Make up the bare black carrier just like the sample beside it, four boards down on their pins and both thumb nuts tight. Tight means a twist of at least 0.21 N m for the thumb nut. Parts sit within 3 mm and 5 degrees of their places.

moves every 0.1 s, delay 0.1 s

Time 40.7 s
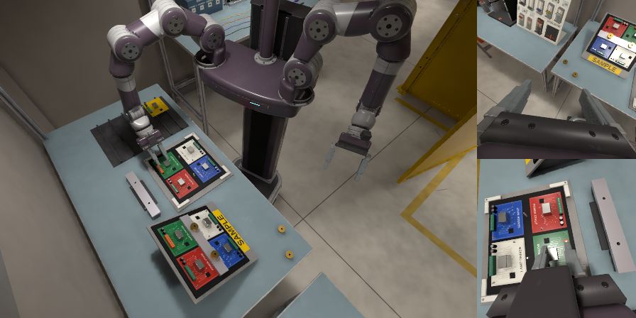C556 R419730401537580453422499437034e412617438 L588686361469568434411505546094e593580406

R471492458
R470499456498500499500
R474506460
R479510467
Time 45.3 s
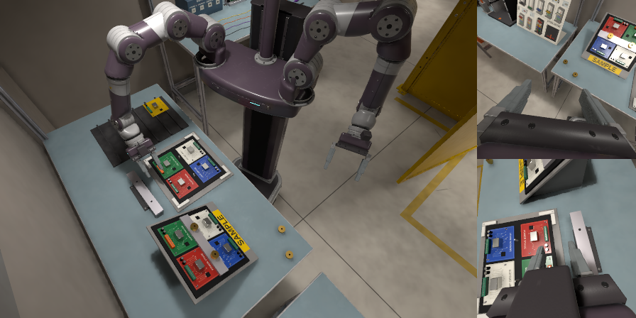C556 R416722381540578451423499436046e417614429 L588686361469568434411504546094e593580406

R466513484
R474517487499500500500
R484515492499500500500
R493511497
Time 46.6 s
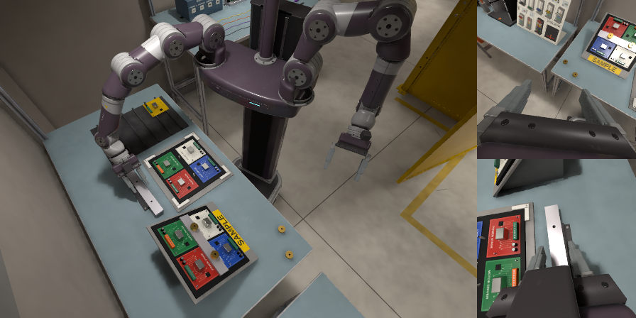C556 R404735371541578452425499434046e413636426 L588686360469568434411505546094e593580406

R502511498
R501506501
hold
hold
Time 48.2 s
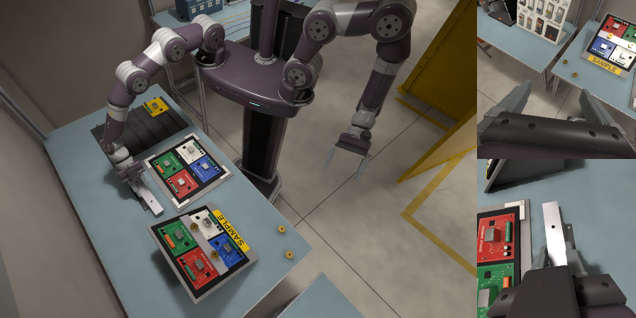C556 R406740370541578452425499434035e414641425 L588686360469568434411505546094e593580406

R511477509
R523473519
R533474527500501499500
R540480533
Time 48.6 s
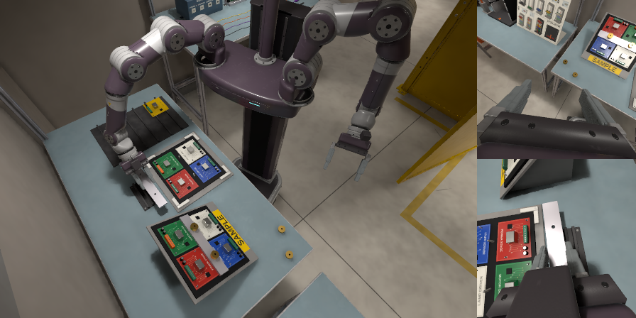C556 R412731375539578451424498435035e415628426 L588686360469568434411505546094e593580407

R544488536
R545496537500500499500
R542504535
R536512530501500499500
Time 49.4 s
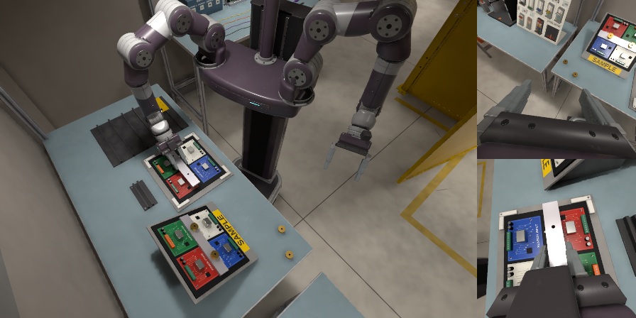C556 R441735397539578451423498436035e422621430 L588686360469568434411505546094e593580406

hold
hold
hold
R501499501
R502499502
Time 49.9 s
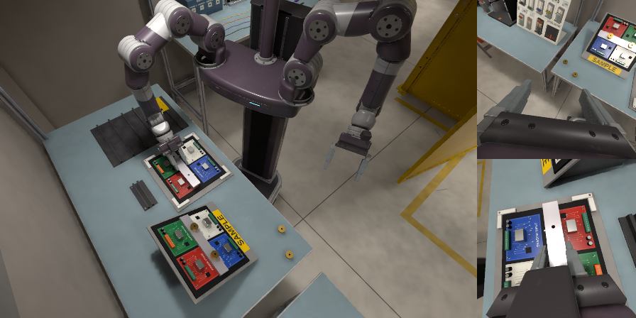C556 R441735398539578451423498437035e422622430 L588686360469568434411505546094e593580406

R503499504
R504500505
R505500505
R505500504
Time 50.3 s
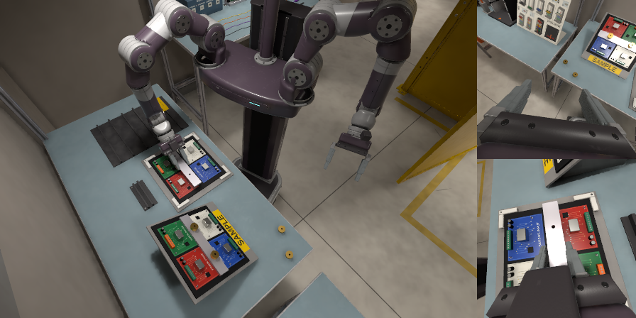C556 R442736399539578451423498437035e422622430 L588686360469568434411505546094e593580406

R504500504501501500500
R504500504
R504500504
R503500503
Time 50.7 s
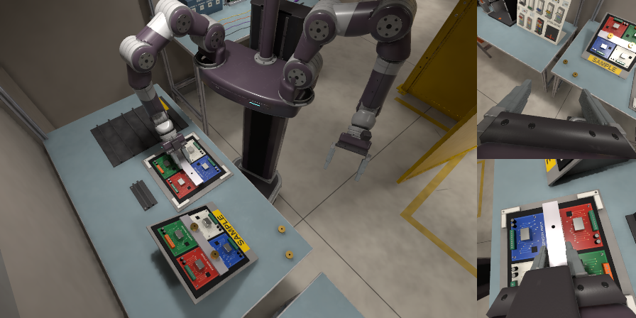C556 R444736400539578451422499437035e423622430 L588686360469568434411505546094e593580406

R502500503
R502501503
R501502502
R500503501
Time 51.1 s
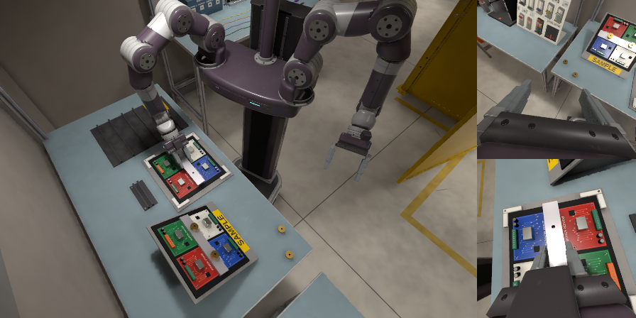C556 R446737401539578451422499437035e423623430 L588686360469568434411505546094e593580406

R500504501
R500504501
R500504501
R500503501
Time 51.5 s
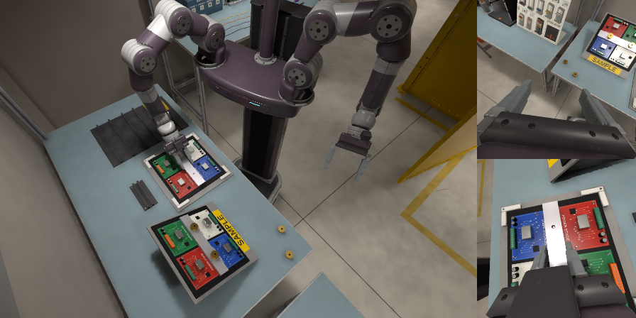C556 R446739401539578451422499437035e423625430 L588686360469568434411505546094e593580406

R500503501
R500503501
R500502501
R500501501
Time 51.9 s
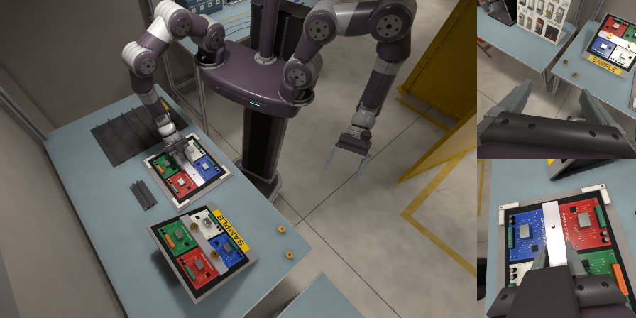C556 R446741401539578451422499437035e423627430 L588686360469568434411505546094e593580406

hold
hold
R500501501501500500511 L493505498503505499493
R500499501 L486512494506511497480
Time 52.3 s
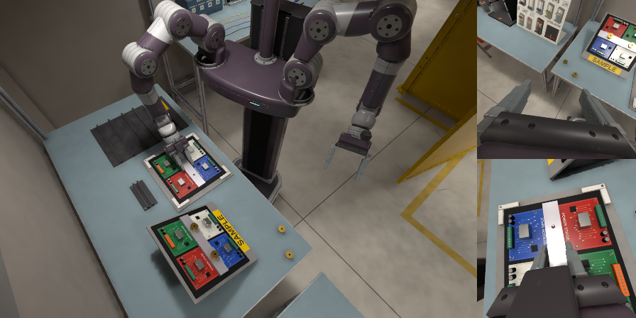C556 R446741401539578450422499437035e423627430 L588686360469568434411505546094e593580406

R499491501 L478520489508517494500
R497480503500500500500 L471526486511522492485
R490471511 L467530484512526489500
R481466520 L466532482512528487489
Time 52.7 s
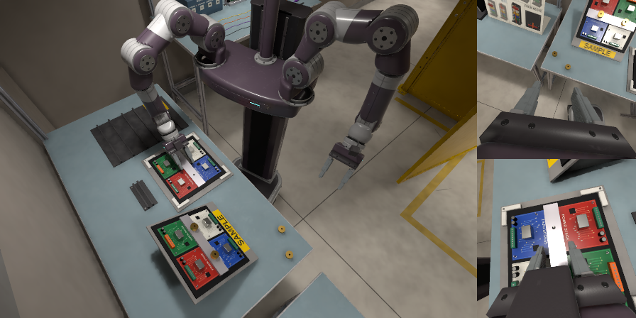C556 R445737402538578451422499437046e423623431 L579695356461578452426504567059e590583395

R472469529 L465533482511529486500
R465476535500500499512 L466533482509529485493
R462482539 L468533482506529483500
R460487540500499499520 L469533481504528483500
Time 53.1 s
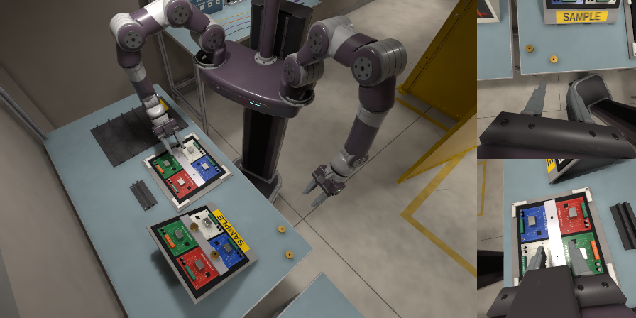C556 R434724413538578451422499438055e414610444 L564710347464592484462501593041e577591373

R460492541 L470534479503528483500
R460496541500500500515 L472534479501527483500
R463498538 L475532480499524485500
R468500534500499500504 L479529483498520488500
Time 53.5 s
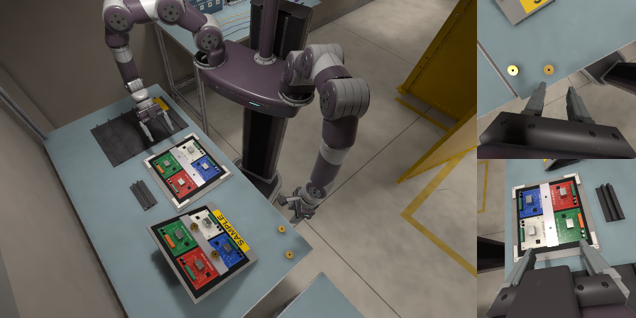C556 R414720433539578450422499438090e403607466 L549728337489599501509500600041e553605354

R477500525 L487522488498513492500
R485500516 L494515494498507496500
R493500509 L499507498
L501502500
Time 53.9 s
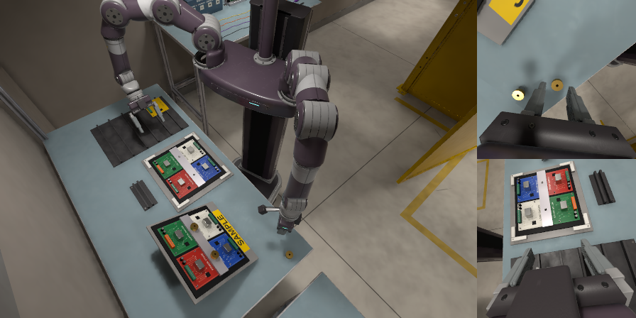C556 R405720442539578451423499437094e401609472 L543736333500600501526500597041e546612351

hold
hold
hold
hold
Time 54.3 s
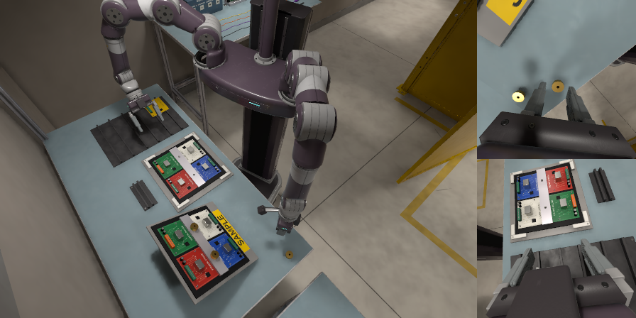C556 R405720443539578451422499437094e401609473 L543737332500600500527500596041e545613351

hold
L502498501
hold
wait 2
L502505502500499499500
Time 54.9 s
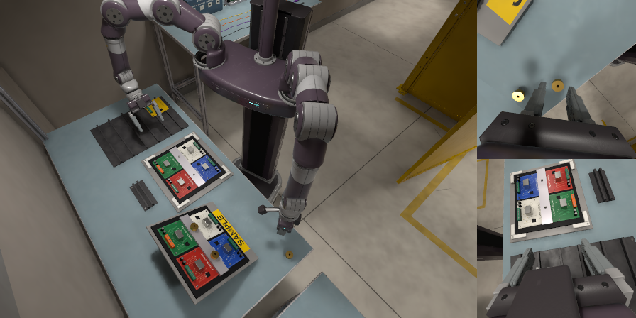C556 R405720443539578451422499437094e401609473 L544737332500600500526500596041e546612351

L504511502500497499500
L504516502
L502518502
L501515501
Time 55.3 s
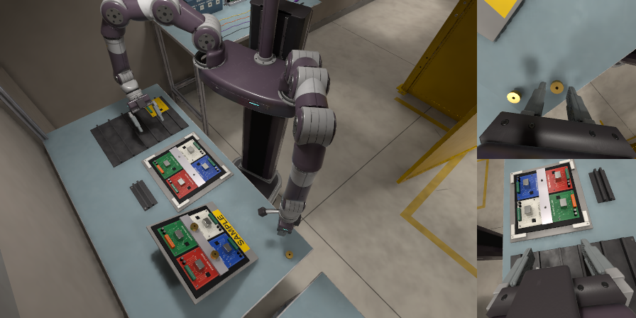C556 R405720443539578451422499437094e401609473 L545741333501600500524500597041e546616350

L501510500
L501504501
hold
hold
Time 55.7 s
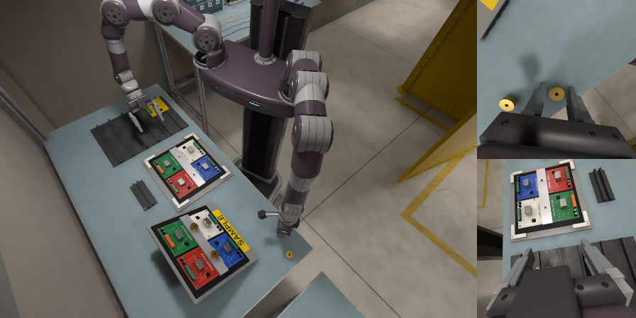C556 R405720443539578451422499437094e401609473 L545746333501600500524500597041e546621350

L501500500500499500474
hold
hold
L500499501
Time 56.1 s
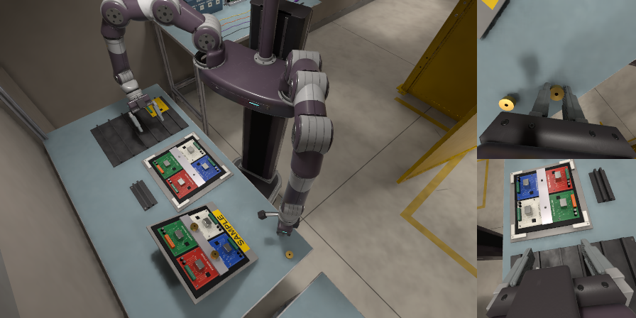C556 R405720443539578451422499437094e401609473 L545746333501600500523500597026e546621350

L499494502
L496486504
L488480510
L477476519
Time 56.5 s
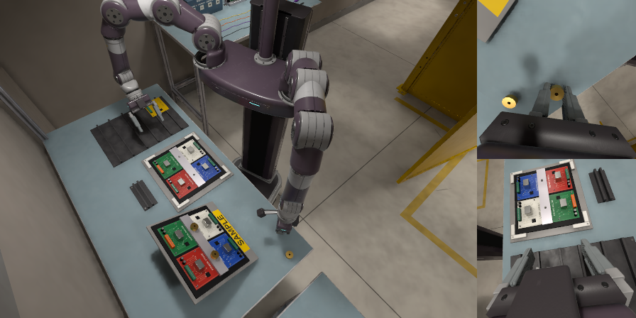C556 R405720443539578451423499437094e401609473 L543742334501600500523500597026e545618350

L467476526
L460480531500499501500
L457484534
L457487536
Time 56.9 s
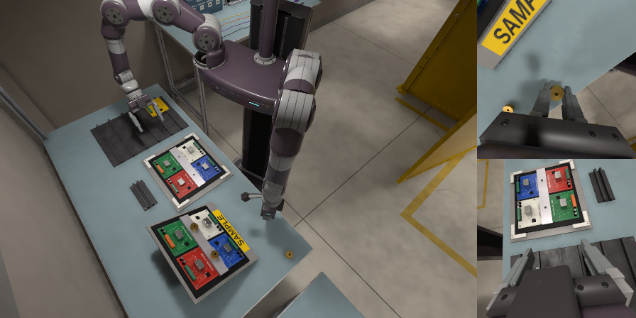C556 R405720443539578451422499437094e401609473 L528733345500600499522501598025e533608355

L456489535501499500500
L456491534
L455492533
L454493533500499500500
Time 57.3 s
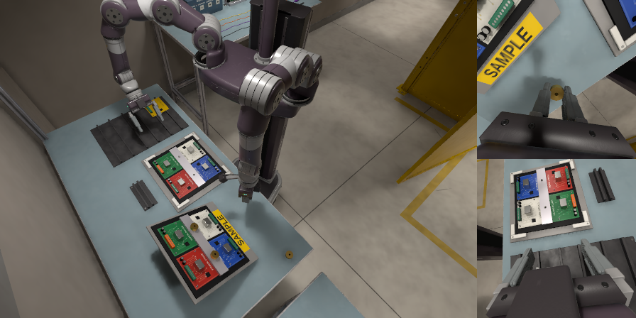C556 R404720443539578451422499437094e401609473 L508729361500600500521500598025e514603366

L453494533
L453494532
L453495531501499500500
L452496532
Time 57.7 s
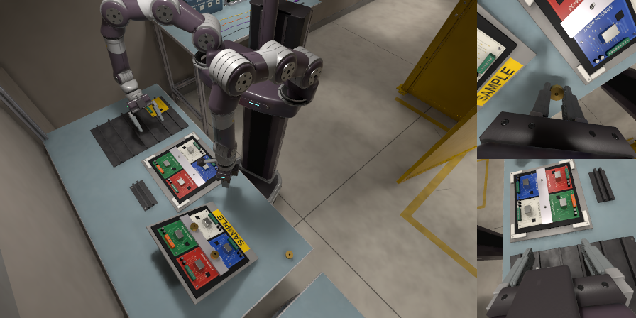C556 R404720443539578451422499437094e401609473 L486727378500600500520500598025e494601384

R502499500 L452497532500499500500
L453499534
L455501535500499501500
L455502535
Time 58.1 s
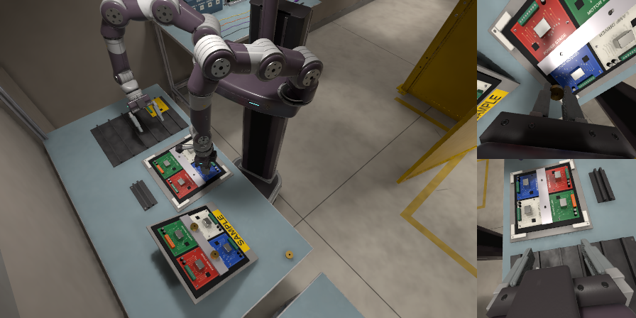C556 R405720443539578451422499437094e401609473 L468727391501600500519500598025e486602397

L454503535500499501500
L455505535
L458508533
L463510529501499501500
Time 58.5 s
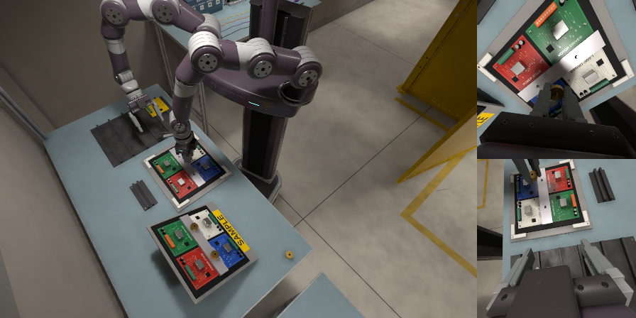C556 R405720443539578451422499437094e401609472 L448729406501600499518501598025e479608411

L471512523
L483512514
L493510506
L498506502
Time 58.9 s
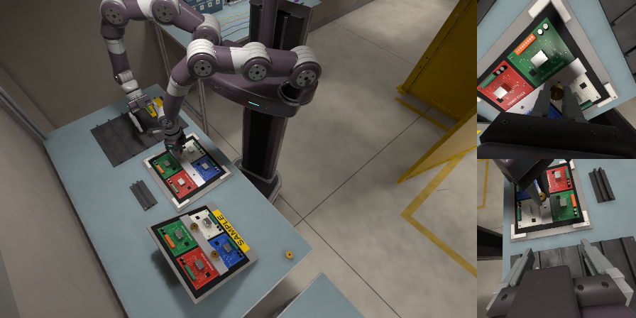C556 R405720443539578451422499437094e401609472 L437734414501600500517500599025e475618419

hold
L501500501
hold
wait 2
L501500500
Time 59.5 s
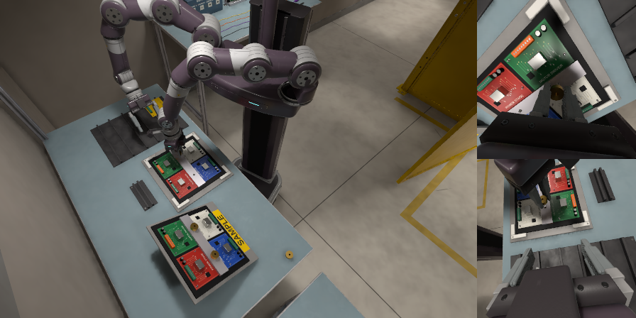C556 R405720443539578451422499437094e401609472 L436736414500600500517500599025e474620419

L501501501
L500502501
L500503501
L501504501
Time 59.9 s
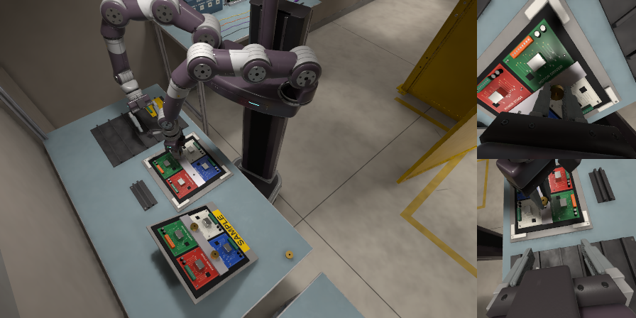C556 R405720443539578451422499437094e401609472 L436737414500600500517500599025e474622419

L501504501
L501504501
L501503501
L501503501
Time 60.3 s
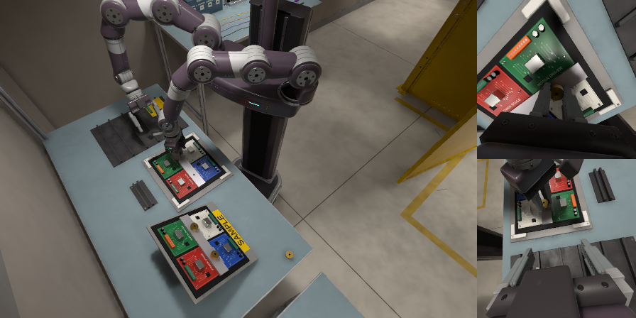C556 R405720443539578451422499437094e401609472 L436739415500600500517500599025e474623419

L501502500
L502501500
L501500500499500500500
hold
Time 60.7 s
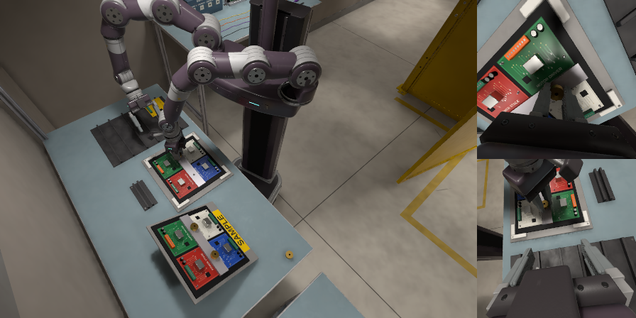C556 R405720443539578451422499437094e401609472 L435740415500600500517500599025e474625419

hold
L501500500500525500500
L501500500500550500500
L501500499500558500500
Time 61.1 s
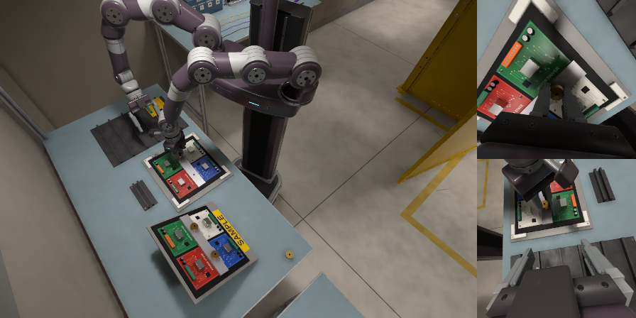C556 R405720443539578451422499437094e401609472 L435740415500600500551500586025e474625420

L501500499500558500500
L501500499500558500500
L501500499500559499500
L501500499500559499500
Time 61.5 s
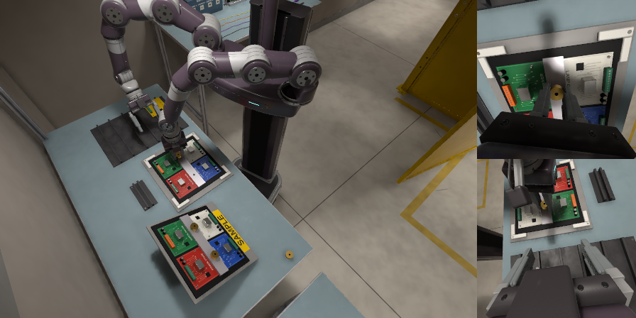C556 R405720443539578451422499437094e401609472 L435740415500600499599500514025e474625420

L501500499500558499500
L501500500500559499500
L501500500500559499500
L501500500500559499500
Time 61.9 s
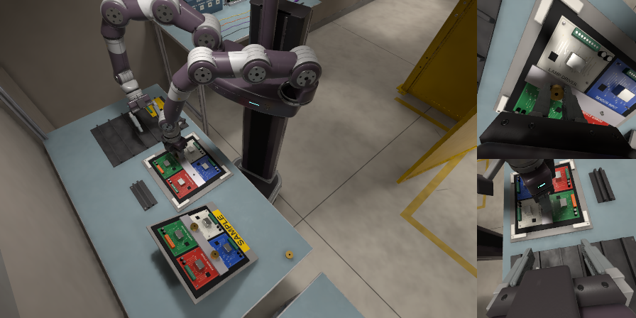C556 R405720443539578451422499437094e401609472 L435740415500600500581500441025e474625420

L501500500500559499500
L501500500500559499500
L501500500500559500500
L501500500500559500500
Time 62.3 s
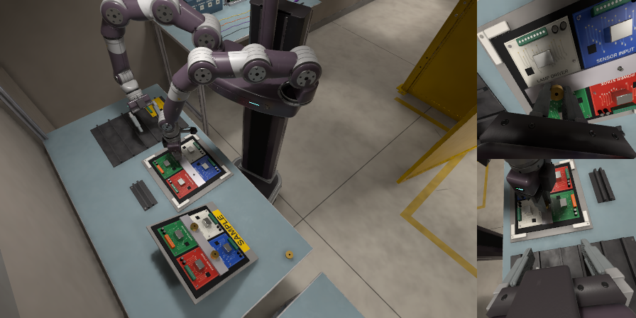C556 R405720443539578451423499437094e401609472 L435740415500600500504500400025e474625420

L501500500500559499500
L501500500500559500500
L501500500500559500500
L501500500500558500500
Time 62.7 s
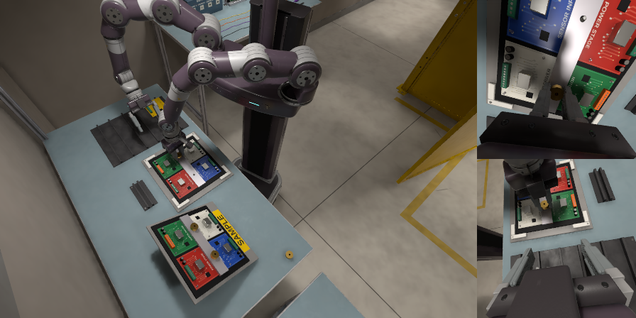C556 R405720443539578451422499437094e401609472 L435740415500600500424500434025e474625420

L501500500500558500500
L501500500500559499500
L501500500500558499500
L501500500500558500500
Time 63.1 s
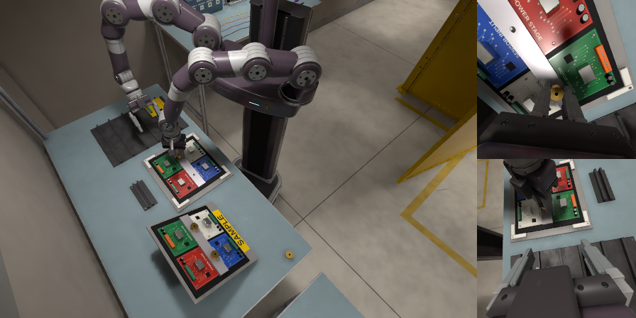C556 R405720443539578451422499437094e401609472 L435740415500600499402500517025e474625420

L501500500500559500500
L502500500500559499500
L502500500500554499510
L502500500500533499500
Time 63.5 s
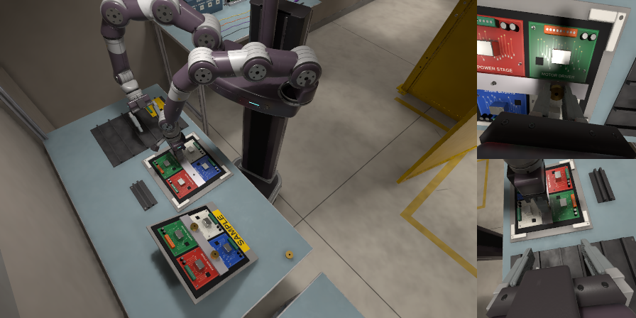C556 R405720443539578451422499437094e401609472 L435740415500600499451501587025e474625420

L501500500500512500500
L501499500500502500500
L502499500500495500500
L501499500500474500500
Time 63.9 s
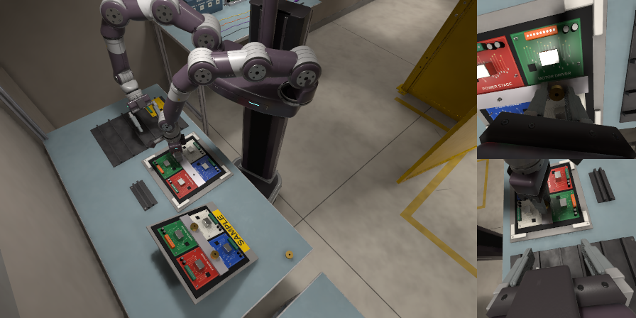C556 R405720443539578451422499437094e401609472 L436741415501600499469501595035e474625420

L501499500500453500500
L501499500499444501500
L501499500499441501500
L502499501500441500500
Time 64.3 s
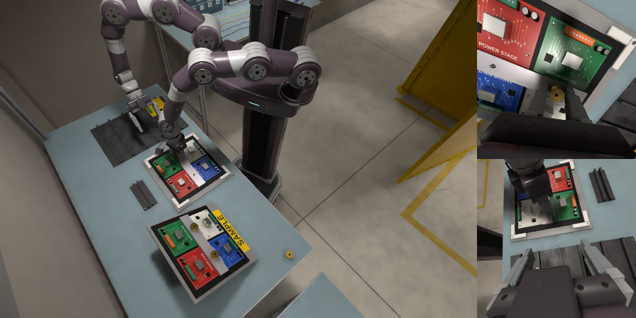C556 R405720443539578451422499437094e401609472 L435741415500600499415501552035e474626420

L502499501500442500500
L501499500499442500500
L501499500499442500500
L501499500500442501500
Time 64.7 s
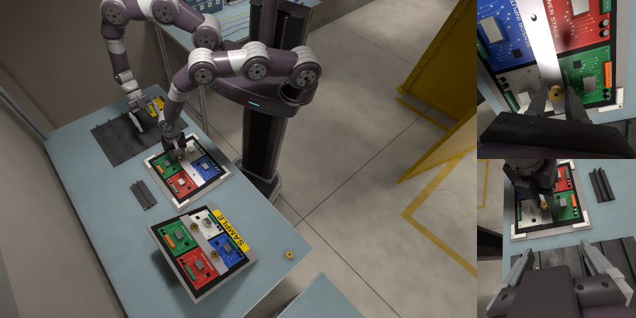C556 R405720443539578451422499437094e401609472 L435741415501600499410501455035e474626420

L501499501500442501500
L502499501500442500500
L502499500500441500500
L501499500500442500500
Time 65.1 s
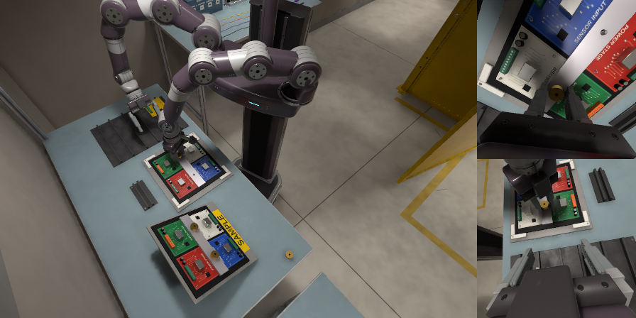C556 R405720443539578451422499437094e401609472 L436741415501600500479500402035e475626420

L501499500499442500500
L501499500499441500500
L501499501500442501500
L502499501500442501500
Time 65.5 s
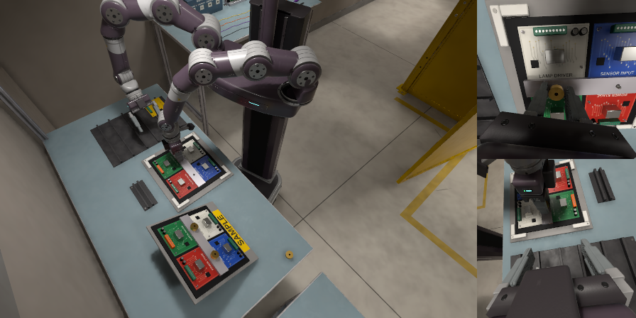C556 R405720443539578451422499437094e401609472 L435741415501600500564499423035e475626420

L502499500500442501500
L501499500499442501500
L501499500499442500500
L501499500500441500500
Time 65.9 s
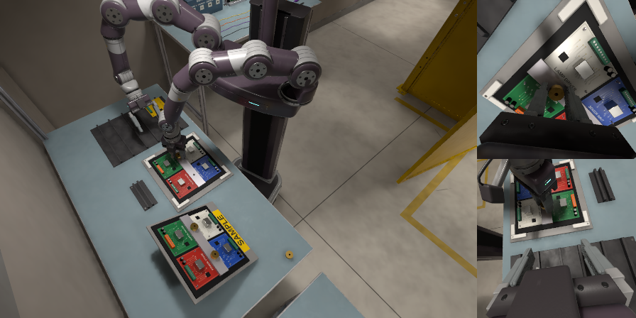C556 R405720443539578451422499437094e401609472 L435740415501600499599499489035e475626420

L502499500500441501500
L502499501500442501500
L502499501500442500500
L501499500499442500500
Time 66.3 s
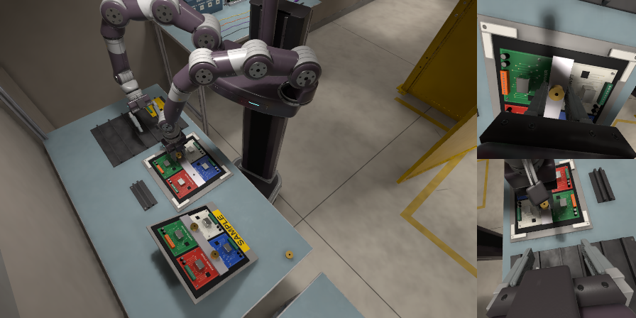C556 R405720443539578451422499437094e401609472 L435740415501600500570500571035e475626420

L501499500499446500480
L501499501500466501500
L501499500500489501500
hold
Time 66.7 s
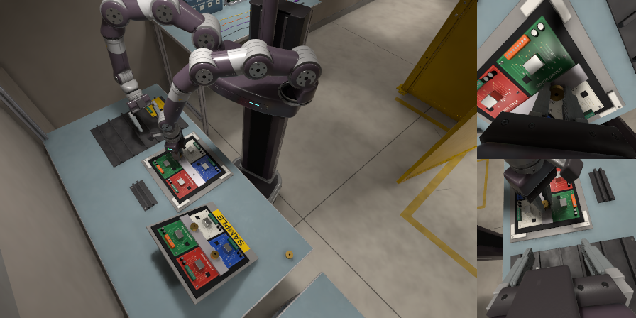C556 R405720443539578451422499437094e401609472 L435740415501600500514500599026e475626420

hold
hold
hold
L501499500500525500500
L501499500500550500500
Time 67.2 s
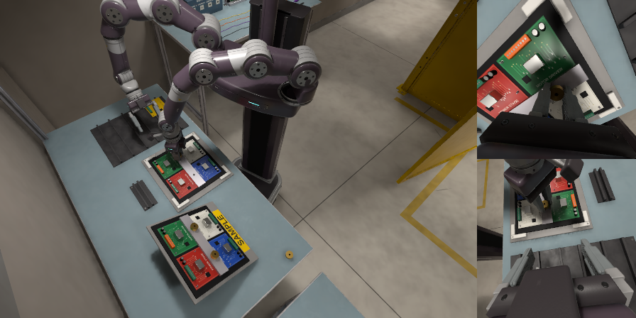C556 R405720443539578451422499437094e401609472 L435740415501600500519500598026e475626420

L501499500500558500500
L501499500500558500500
L501499500500558500500
L501499500500558499500
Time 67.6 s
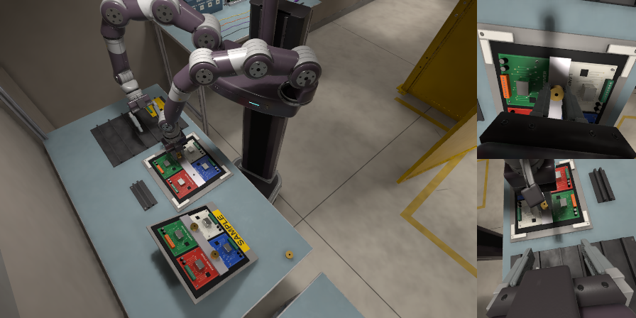C556 R405720443539578451423499437094e401609472 L435741415500600499588500548025e475626420

L501499500500559499500
L501499500500558499500
L501499500500558499500
L501499500500558499500
